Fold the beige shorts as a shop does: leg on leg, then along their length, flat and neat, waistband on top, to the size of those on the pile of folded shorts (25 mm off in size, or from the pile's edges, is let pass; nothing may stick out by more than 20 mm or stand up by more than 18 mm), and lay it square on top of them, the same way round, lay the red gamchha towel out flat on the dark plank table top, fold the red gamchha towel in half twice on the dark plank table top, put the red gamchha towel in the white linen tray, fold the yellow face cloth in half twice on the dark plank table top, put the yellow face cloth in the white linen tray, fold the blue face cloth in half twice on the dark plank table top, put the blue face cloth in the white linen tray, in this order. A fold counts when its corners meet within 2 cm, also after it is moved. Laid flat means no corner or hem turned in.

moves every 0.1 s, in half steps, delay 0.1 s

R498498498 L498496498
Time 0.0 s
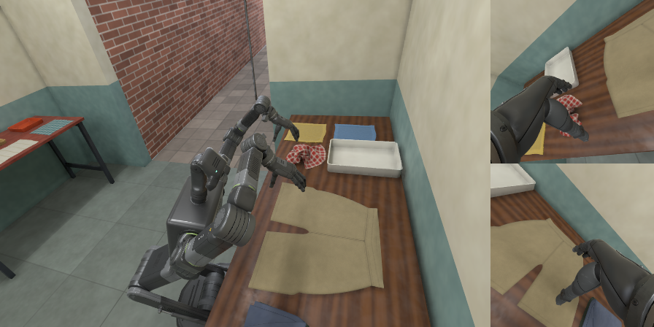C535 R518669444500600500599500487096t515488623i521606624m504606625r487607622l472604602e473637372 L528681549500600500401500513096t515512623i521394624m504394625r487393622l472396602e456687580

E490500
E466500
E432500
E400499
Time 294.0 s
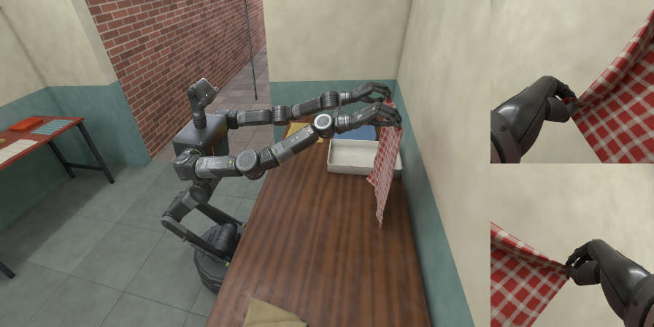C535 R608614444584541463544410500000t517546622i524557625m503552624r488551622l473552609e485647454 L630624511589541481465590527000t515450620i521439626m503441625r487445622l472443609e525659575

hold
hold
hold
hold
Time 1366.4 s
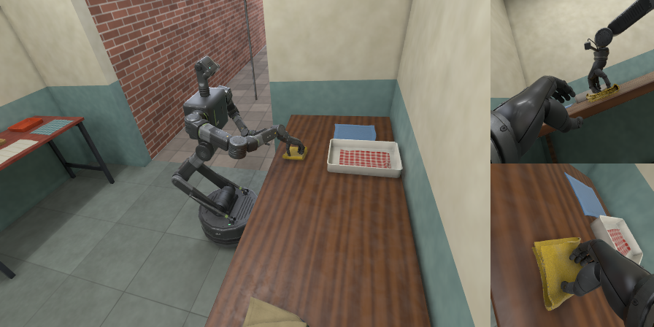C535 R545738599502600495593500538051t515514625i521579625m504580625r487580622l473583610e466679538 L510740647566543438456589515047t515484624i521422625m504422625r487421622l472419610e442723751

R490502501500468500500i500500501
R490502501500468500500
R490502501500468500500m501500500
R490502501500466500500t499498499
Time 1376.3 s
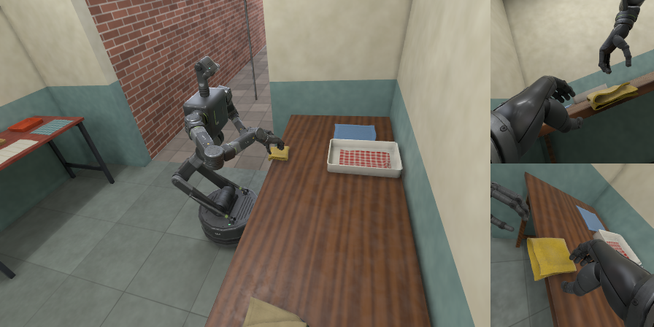C535 R514724593511599512585485551051t515514625i521580625m504580625r487580622l473583610e438675515 L508740643566543438456589515048t515485624i521421625m504421625r487420622l472419610e440725749

R477504506513526489500 L498500494
R475504506513526489500 L498500494
R475506506515526489500 L496498495i500499500r500499500l500499500
R475506506515526487500 L497498492
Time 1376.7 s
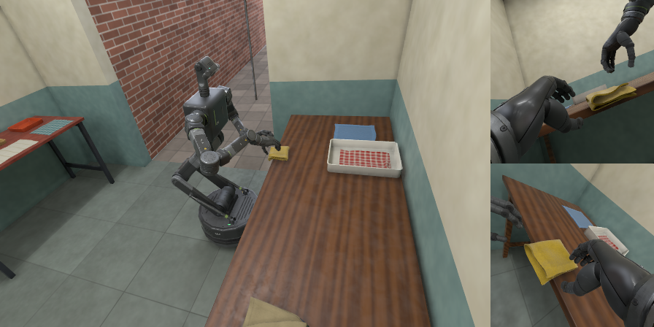C535 R510725594521596518591474533051t515514625i521580625m504580625r487580622l473583610e431682514 L508740642566542438457589514049t515486624i521421625m504421625r487420622l472419610e440726748

R475508506515524487500t500499500m500501500 L497498492499500498500
R475506506514524485500e468540504 L497500492
R477508506514522485500 L498500494t500501500m500499500
R477508508513522483500 L497500492
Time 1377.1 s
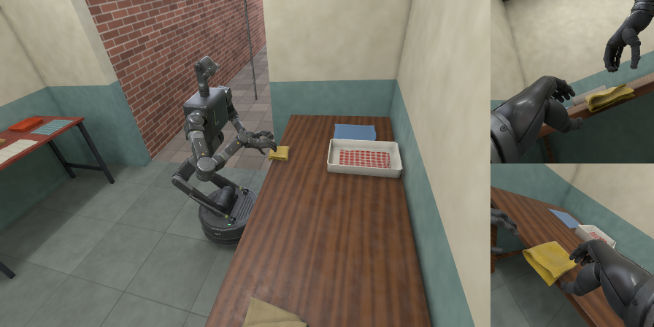C535 R505726595533591523592463514052t515513625i521580625m504581625r487580622l473583610e424690514 L507740641566541438458589514050t515486624i521420625m504421625r487420622l472418610e440727747

R479508507511520484500 L497498492
R479510507511518484500 L497498492499500498500
R480510504511516484500i500501500r500501500 L497498492i500499500r500499500l500499500
R483510506511514482500 L499500492
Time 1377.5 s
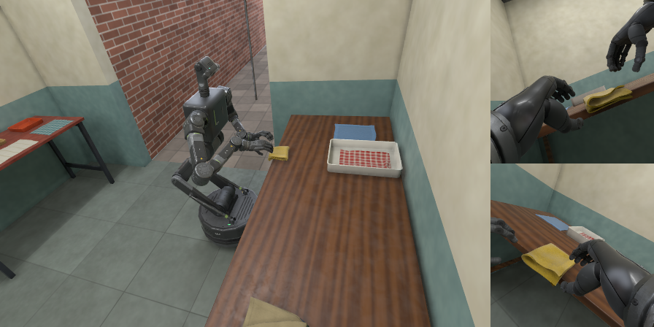C535 R501728597546585525588453499052t515513625i521580625m504581625r487580622l473583610e418699516 L506740639567541438458590514051t515486624i521420625m504420625r487420622l472418610e439728746

R485510505509512482500 L499500490t500501500i500499500m500499500
R489512504507510483500 L499500490
R491512503506510481500t500499500l500501500 L497500491497502499500t500501500i500499500r500499500l500499500
R493516504504508480500 L499502490
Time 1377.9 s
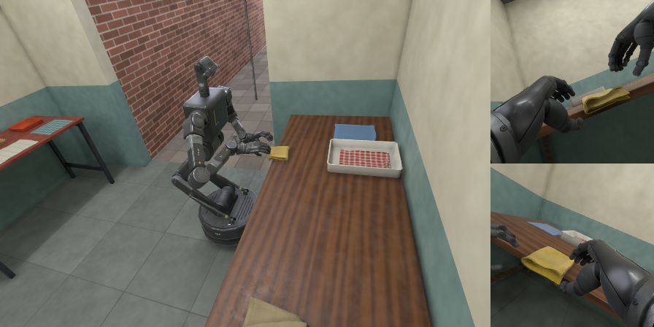C535 R498730597558577526581443489053t515513625i521581625m504581625r487581622l473583610e411706519 L506740637567540438459590514053t515487624i521419625m504419625r487419622l472417610e439729744

R494518508502508480500i500501500m500501500r500501500 L499504490t500501500m500499500
R495522510499506479500 L501506489
R496524512499506477500t500499500i500501500m500501500r500501500l500501500e482534529 L500506487499500498500t500501500i500499500m500499500r500499500l500499500
R497526516496506474500m500501500e485536532 L499508485
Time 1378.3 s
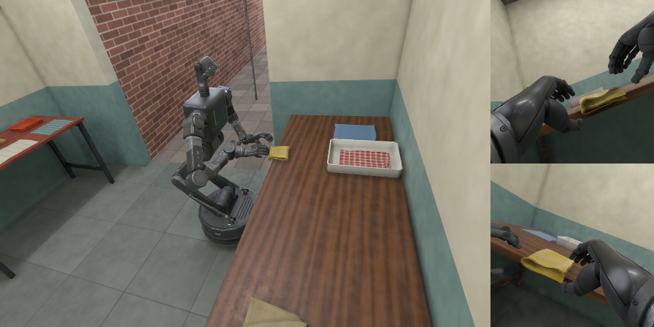C535 R497733599570568524572432484054t515513625i521581625m504581625r487582622l473584610e405713523 L505741635567539437459590513054t515488624i521419625m504418625r487418622l472415610e439730743

R497528518495508472500t500498500i500501500m500501500r500501500e489540535 L499508485t500501500i500499500m500499500r500499500
R499530517493508473500m500501500 L501510485
R500532519493506473500i500502500m500501500r500502500l500501500 L501510485499500498500t500502500i500499500m500499500r500499500l500499500
R502532520492506471500m500501500 L501510483
